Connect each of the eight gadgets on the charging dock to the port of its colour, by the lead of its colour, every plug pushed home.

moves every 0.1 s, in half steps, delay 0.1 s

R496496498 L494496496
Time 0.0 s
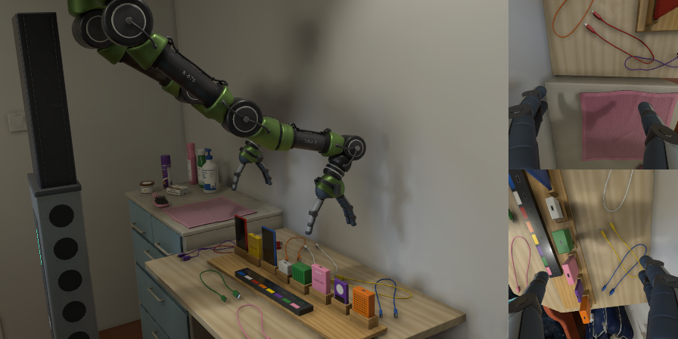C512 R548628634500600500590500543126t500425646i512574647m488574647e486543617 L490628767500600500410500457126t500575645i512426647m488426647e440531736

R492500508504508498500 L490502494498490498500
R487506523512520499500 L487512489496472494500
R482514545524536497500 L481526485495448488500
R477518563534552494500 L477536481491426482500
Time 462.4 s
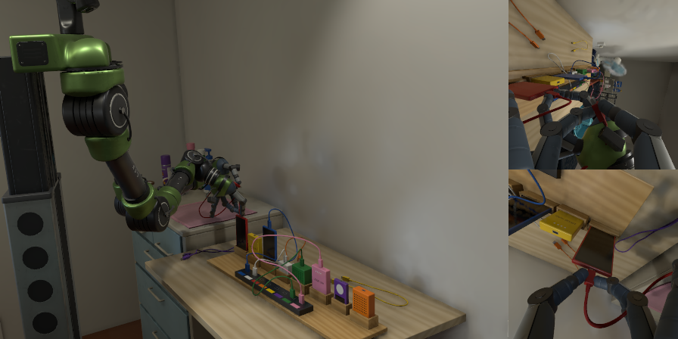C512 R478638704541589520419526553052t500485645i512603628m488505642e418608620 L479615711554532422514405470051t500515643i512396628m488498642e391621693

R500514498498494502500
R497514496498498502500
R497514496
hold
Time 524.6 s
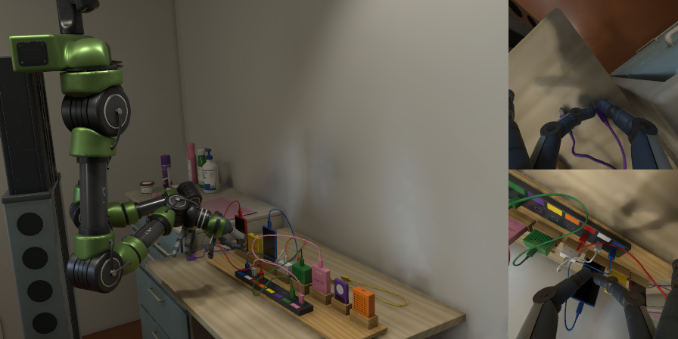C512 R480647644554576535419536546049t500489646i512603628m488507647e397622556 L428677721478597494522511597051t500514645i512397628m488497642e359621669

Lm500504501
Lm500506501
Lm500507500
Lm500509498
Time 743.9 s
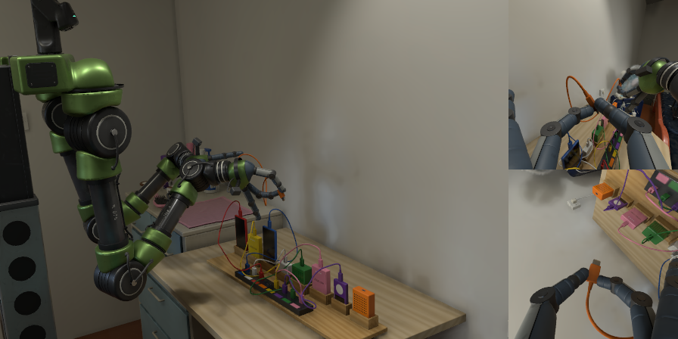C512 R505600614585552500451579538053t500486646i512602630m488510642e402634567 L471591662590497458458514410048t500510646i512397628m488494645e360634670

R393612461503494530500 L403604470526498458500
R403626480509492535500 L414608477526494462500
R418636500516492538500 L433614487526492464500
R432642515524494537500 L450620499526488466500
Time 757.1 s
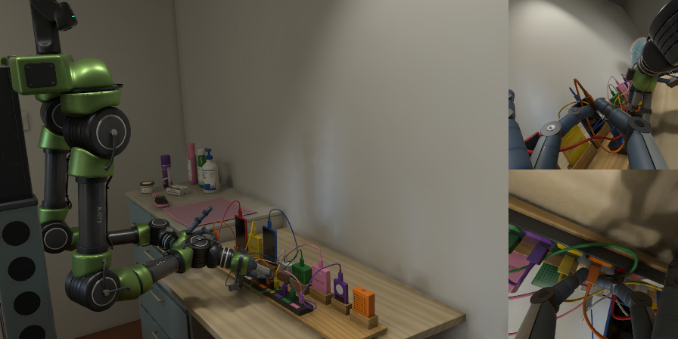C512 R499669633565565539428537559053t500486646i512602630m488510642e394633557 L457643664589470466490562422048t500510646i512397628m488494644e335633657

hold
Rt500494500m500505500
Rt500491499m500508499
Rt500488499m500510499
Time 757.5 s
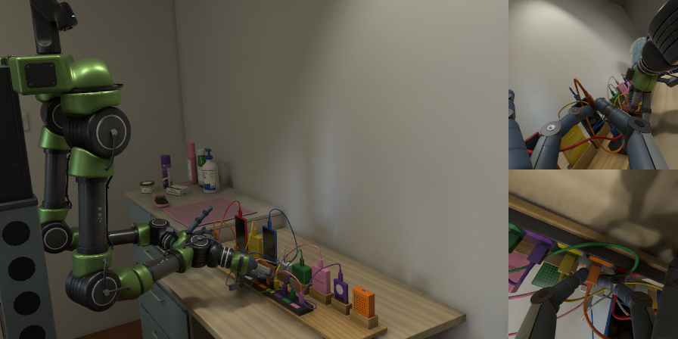C512 R500669633565566539428537559056t500484646i512602630m488511642e394633558 L457643664589470466490562422048t500510646i512397628m488494644e335633657

Rm500508500
Rt500500501m500500501
Rt500506502m500495502
Rt500507502m500490502
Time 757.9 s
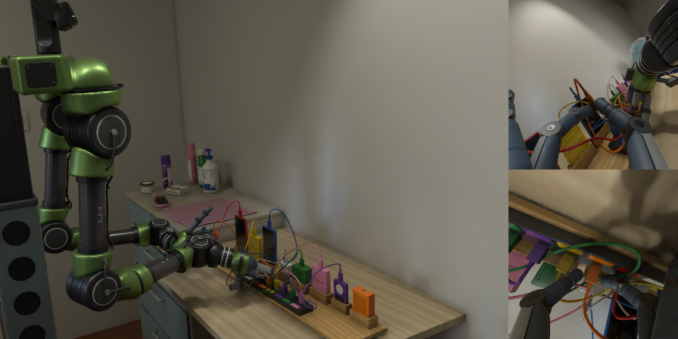C512 R500669633565566539428537559065t500477646i512602630m488517641e394633558 L458643664589470466490562422048t500510646i512397628m488494644e335633657

Rm500492502
Rm500497502
R498498500m500499502
Rm500500501
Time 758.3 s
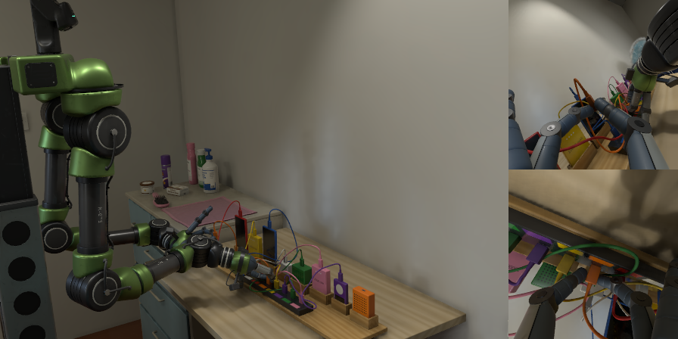C512 R500669633565566539428537559057t500483647i512602630m488511645e394633558 L458643664589470466490562422048t500510646i512397628m488494644e335633657

Rm500501501
Rm500501499
hold
R496498498m500501497
R492498495m500500497
R485496488
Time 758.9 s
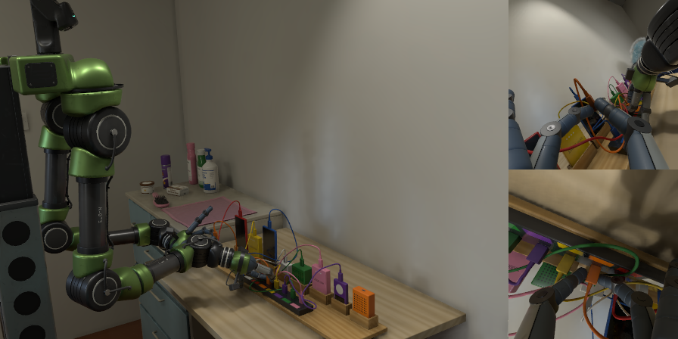C512 R500669633565566539428537559057t500483647i512602630m488513643e394633557 L458643664589470466490562422048t500510646i512397628m488494644e335633657

R477492486
R474488477498498500500m500498502
R473484469496496502500t500501500m500499502
R484480460491492505500m500499502
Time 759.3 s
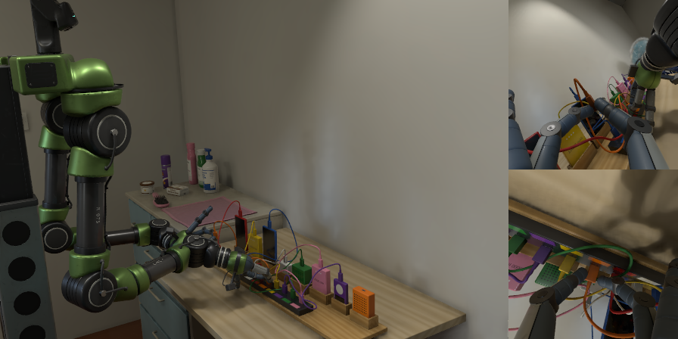C512 R496668631565566539427537558056t500483647i512602630m488512643e391632553 L458643664589470466490562422048t500510646i512397628m488494644e335633657

R501478454489490507500m500500502
R517478455487490509500m500500502
R524478460487490507500
R523480472489492505500m500499501
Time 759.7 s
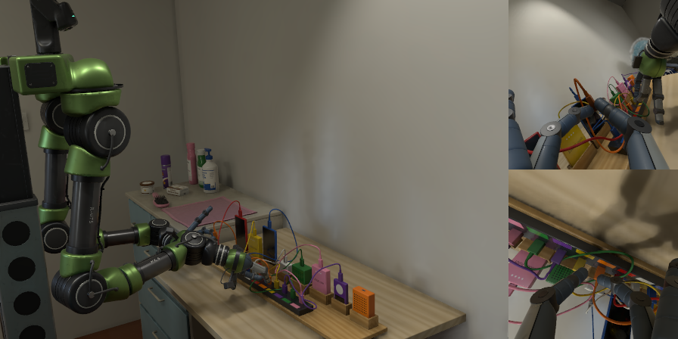C512 R496664623559571538423537551056t500484647i512602630m488512646e386631553 L458643664589470466490562422048t500510646i512397628m488494644e335633657

R518484482492494503500
R511490489
R505496494498498502500
hold
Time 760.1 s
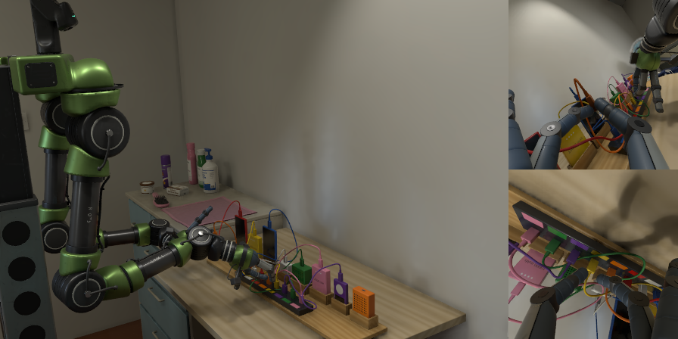C512 R499662620557574536420538547056t500484647i512602630m488511646e386632555 L458643664589470466490562422048t500510646i512397628m488494644e335633657

hold
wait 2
Rt500506498m500498500
hold
hold
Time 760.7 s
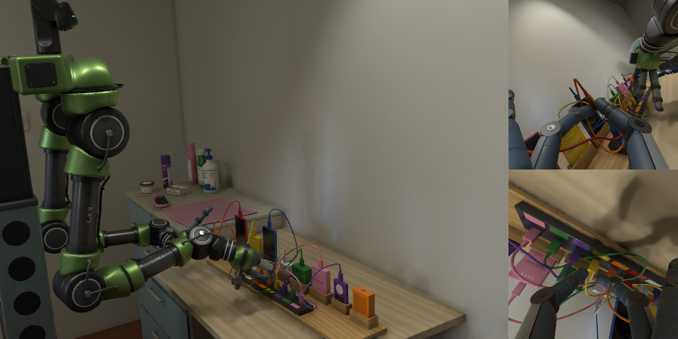C512 R500662620556574536420538547052t500487646i512602630m488511646e386632555 L458643664589470466490562422048t500510646i512397628m488494644e335633657

hold
Rt500500501
Rt500499500
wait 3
R508502505
R517506510t500501500
R523508514
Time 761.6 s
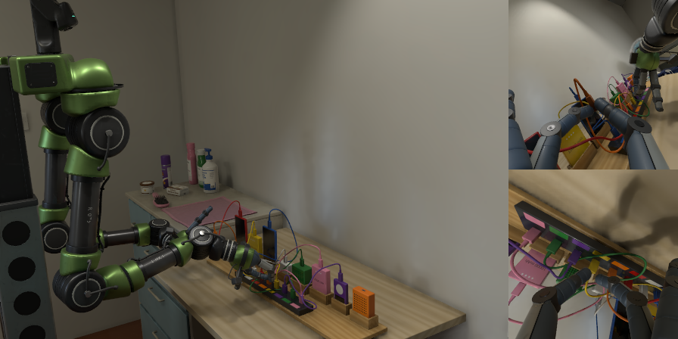C512 R500662620556574536420538547050t500489645i512602630m488509646e387632556 L458643664589470466490562422048t500510646i512397628m488494644e335633657

R523508514
R517504512
R511502509
R505502507
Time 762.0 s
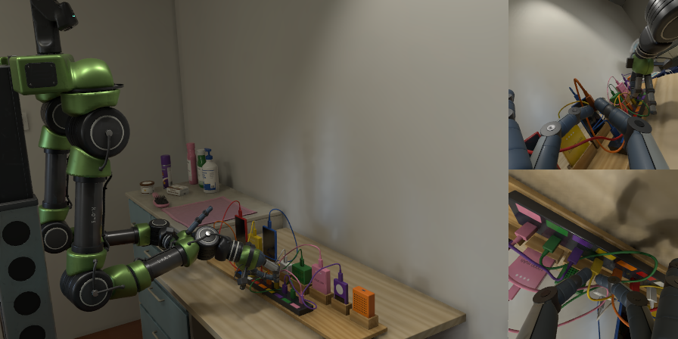C512 R504664623556574536420537547049t500490645i512602630m488509646e390633558 L458643664589470466490562422048t500510646i512397628m488494644e335633657

R501506506m500501500
R502510504m500502501
R502512502m500503502
R500514500m500505504
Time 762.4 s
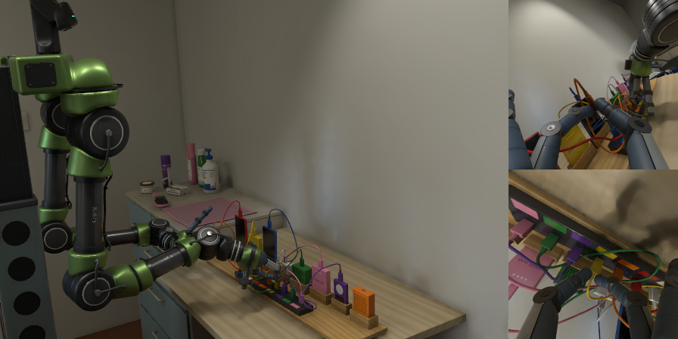C512 R504664624556574537420538547048t500490645i512602630m488507645e391633559 L457643664589470466491562422048t500510646i512397628m488494644e335633657

R500514500m500507505
R500514500m500510505
R502514500m500514506
Rm500519506
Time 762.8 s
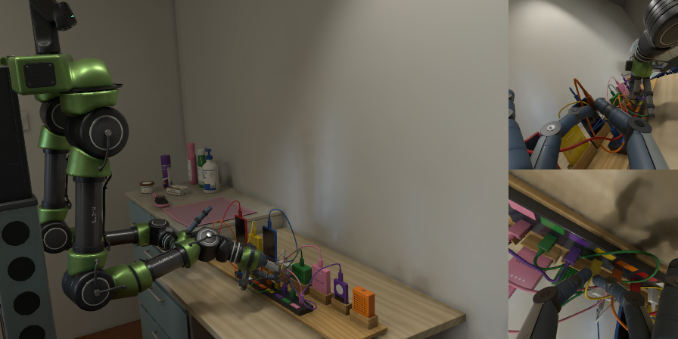C512 R504665624556574537420538547047t500490645i512602630m488505645e391633559 L457643664589470466491562422048t500510646i512397628m488494644e335633657

Rm500522506
R502502500m500525506
R502492500
R498482500t500499501m500495499
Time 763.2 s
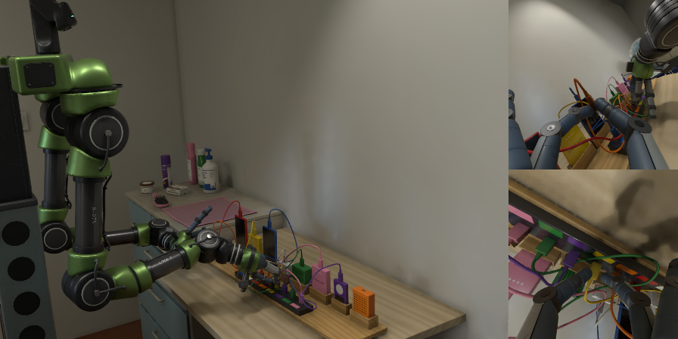C512 R504666623556574536420537547056t500490645i512602630m488525651e391633559 L458643664589470466490562422048t500510646i512397628m488494644e335633657

R492480495t500497501m500485496
R483486490t500497501m500484496
R478488482t500499500m500490497
R481492466t500501500m500495499
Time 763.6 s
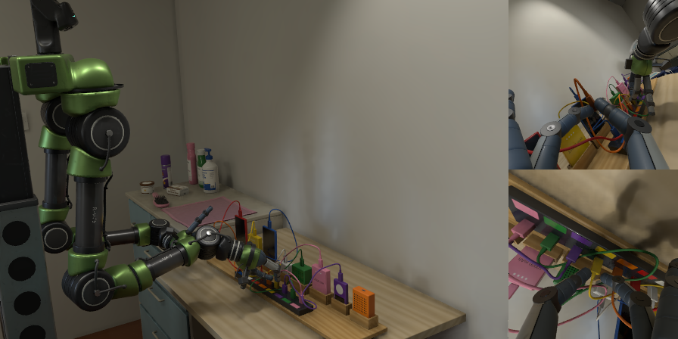C512 R503663623556574536420538547053t500488646i512602630m488513648e389633557 L458643664589470466490561422048t500510646i512397628m488494644e335633657

R493494453
R512496445
R527498448
R526498464
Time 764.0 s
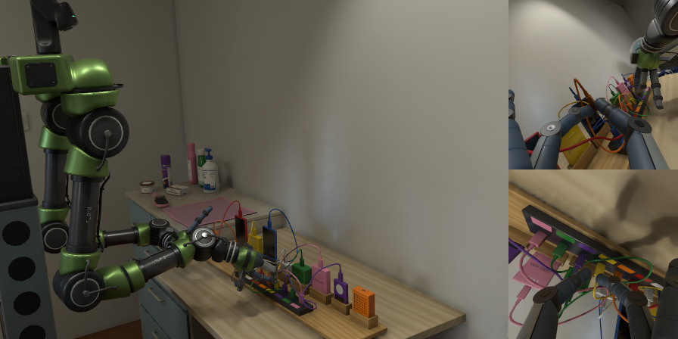C512 R503662615556574537420537547050t500489646i512602630m488510647e385632557 L458643664589470466490562422048t500510646i512397628m488494644e335633657

hold
hold
hold
hold
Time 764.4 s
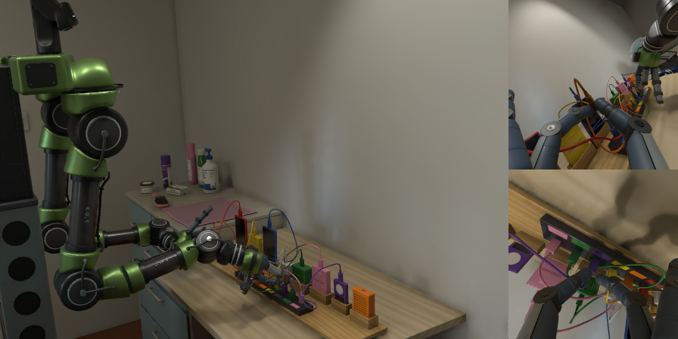C512 R505662612556574536420537547050t500489646i512602630m488510647e385632558 L458643664589470466490562422048t500510646i512397628m488494644e335633657

hold
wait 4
R487498509
R478496520
R471496533
